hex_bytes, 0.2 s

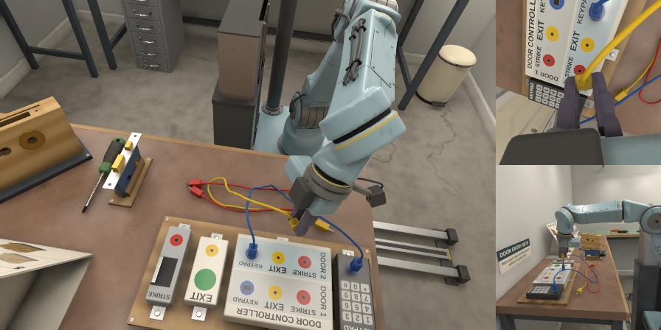R 112 445 238, -23 95 -23, -32 15 94, 14. Base. Camera 598, 5 78 63, 100 -6 0

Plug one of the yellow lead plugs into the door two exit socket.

8027EB92A7EE9796DFFFF800800800
